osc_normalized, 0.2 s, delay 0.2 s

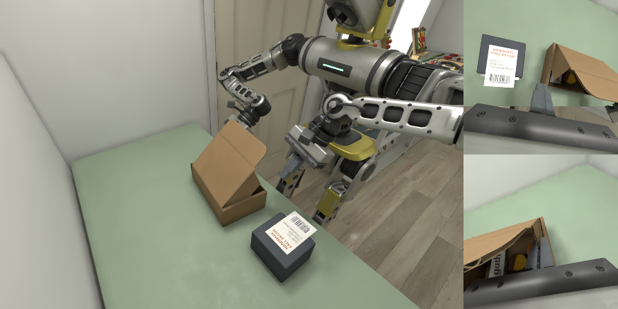R 435 -145 118, 81 -4 -59, -8 -100 -5, 2. L 390 133 182, 44 -19 -88, -5 -98 19, 0. Base. Camera 745 424 580, -43 -67 -61, -85 53 1

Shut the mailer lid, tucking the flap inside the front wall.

[0.000, 0.000, 0.000, 0.000, 0.000, 0.000, 1.00, -0.028, -0.207, 0.179, -0.010, 0.011, -0.003, 1.00, 0.000, 0.000, 0.000]
